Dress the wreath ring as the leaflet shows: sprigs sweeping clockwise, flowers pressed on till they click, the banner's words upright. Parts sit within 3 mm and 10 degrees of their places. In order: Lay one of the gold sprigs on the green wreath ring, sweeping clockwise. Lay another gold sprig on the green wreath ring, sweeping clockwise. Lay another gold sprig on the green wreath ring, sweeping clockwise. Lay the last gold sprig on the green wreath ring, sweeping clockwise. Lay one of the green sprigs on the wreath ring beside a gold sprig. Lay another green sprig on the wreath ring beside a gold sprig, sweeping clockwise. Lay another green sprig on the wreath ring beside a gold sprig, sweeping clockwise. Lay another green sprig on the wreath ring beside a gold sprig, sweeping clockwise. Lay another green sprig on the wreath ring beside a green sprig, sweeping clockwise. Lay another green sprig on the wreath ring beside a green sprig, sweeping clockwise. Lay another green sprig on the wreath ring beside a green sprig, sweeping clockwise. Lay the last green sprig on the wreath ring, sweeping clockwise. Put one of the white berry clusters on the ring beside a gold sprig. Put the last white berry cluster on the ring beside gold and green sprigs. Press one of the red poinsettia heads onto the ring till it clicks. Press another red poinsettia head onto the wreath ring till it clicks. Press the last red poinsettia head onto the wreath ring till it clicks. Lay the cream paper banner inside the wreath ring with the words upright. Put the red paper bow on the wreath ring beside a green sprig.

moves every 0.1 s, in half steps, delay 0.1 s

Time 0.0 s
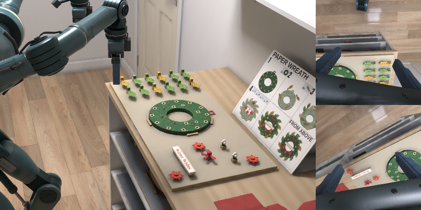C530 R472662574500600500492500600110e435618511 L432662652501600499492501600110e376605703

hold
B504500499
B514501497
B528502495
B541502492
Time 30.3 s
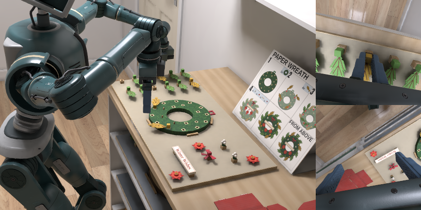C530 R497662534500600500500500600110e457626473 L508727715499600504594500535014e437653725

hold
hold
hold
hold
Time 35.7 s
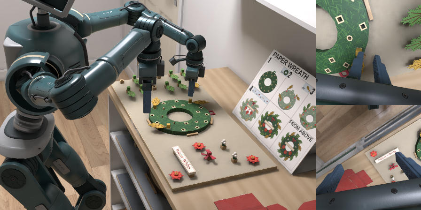C530 R497662533499600500500500600110e457626473 L540720660499600500524501597022e479651698

L507500595502562501500
L508502600502566501500
L508502600502568501500
L508500597502566501500
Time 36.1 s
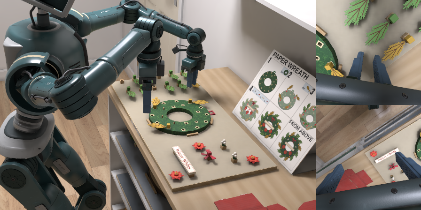C530 R497662534500600500500500600110e457626473 L542720681499600501566500575022e474651704

L507500589502560501500
L507502576502552501500
Re500500500 L506502558502540501500e499498502
L504502534502524501500
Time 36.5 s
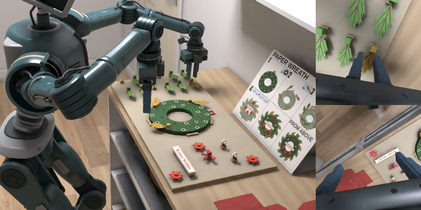C530 R497662534500600500500500600110e457626473 L543721699499600503591500542022e470653707

L503506512500510500500
L500508503
L500504500
hold
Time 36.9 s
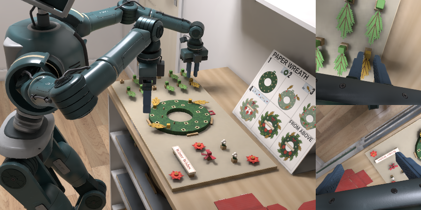C530 R497662534500600500500500600110e457626473 L544722702499600503594500535022e471653707

hold
L500502497502500501500
L498506496
L500514497503500500500
L500522500503500500493
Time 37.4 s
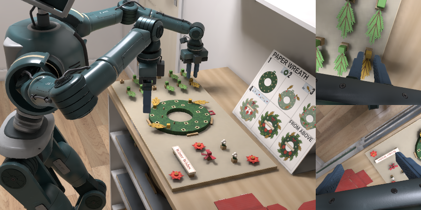C530 R497662534500600500500500600110e457626473 L543723701498600504593500535022e471653706

L500522500500500500500
L500518500
hold
L500502500
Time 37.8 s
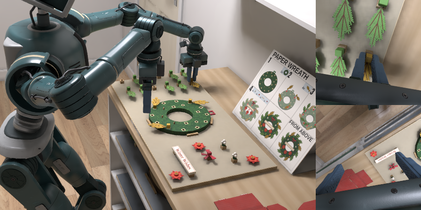C530 R497662534500600500500500600110e457626473 L543727701498600504593500536015e471655706

hold
hold
L500502500500500500497
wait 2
L500502500
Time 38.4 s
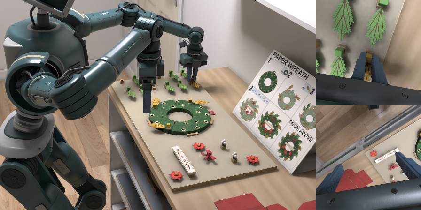C530 R497662534500600500500500600110e457626473 L543727701499600504593500536013e471655706

hold
hold
hold
L500498500
L500492500
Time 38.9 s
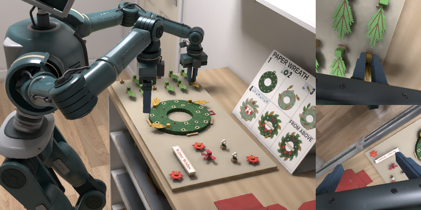C530 R497662534500600500500500600110e457626473 L543727701499600504593500536012e471655706

L500484500
L500476500
L500468500
L501464496
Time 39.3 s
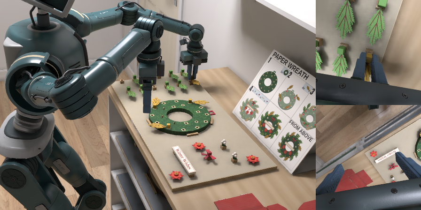C530 R497662534500600500500500600110e457626473 L543723701499600504593500536012e471654706

L503468480500504500500
L505474458500506500500
L507486429499510502500e516486482
L510496406497514500500
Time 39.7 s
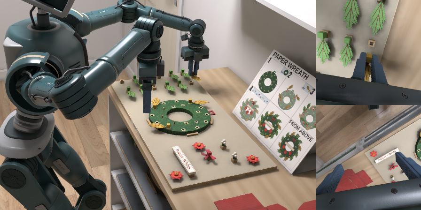C530 R497662534500600500500500600110e457626473 L544717695499600504595500533012e471652706

L512500390497516500500
L513502386497516500500
L514502381498518499500e541496451
L512502380498518499500
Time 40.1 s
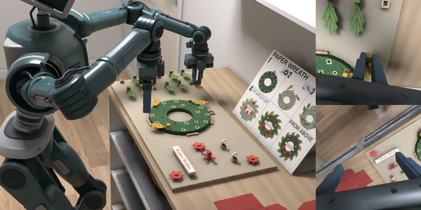C530 R497662534500600500500500600110e457626473 L547717671499600503598500521012e478651699

L513500383497518500500
L513502383497518500500
L514500381498516499500e538504428
L513502383498516499500e535502423
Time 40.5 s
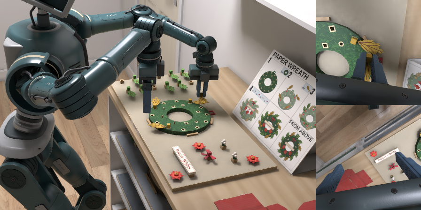C530 R497662534500600500500500600110e457626473 L550717645500600502600500507012e486651686

L512506387496516499500e531506421
L511512397496516499500e525508423
L509516421498512499500e518512438
L506518447500508497500
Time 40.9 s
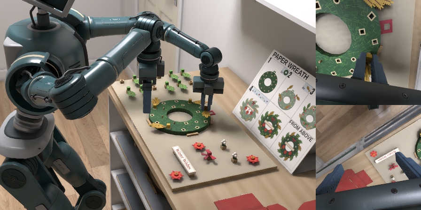C530 R497662533499600500500500600110e457626473 L552719621500600500600500495012e493652669

L504516472
L502512491
L502508501
hold
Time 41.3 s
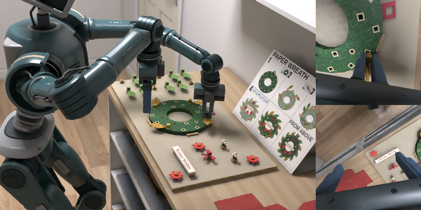C530 R497662534500600500500500600110e457626473 L553722616501600500600499493012e494655663

hold
hold
L497498500502502501500
L496498499
L496502499
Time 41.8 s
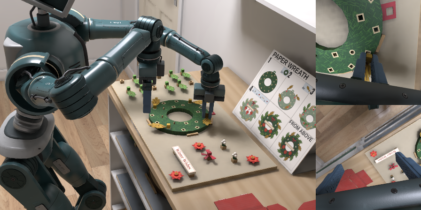C530 R497662534500600500500500600110e457626473 L552722616500600501600500492012e495655663

L497508500
L500512500
L500512500
L500512500
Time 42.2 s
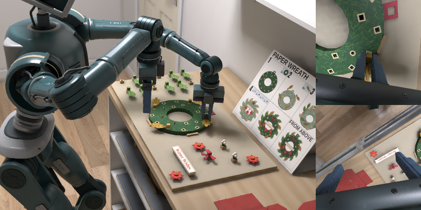C530 R497662534500600500500500600110e457626473 L552724616500600501600500492012e494656663

L500512500
L500512500
L500508500
hold
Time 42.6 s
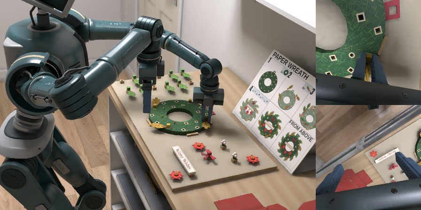C530 R497662534500600500500500600110e457626473 L552726616500600501600500492012e495657662

hold
L500500500502500501510
hold
hold
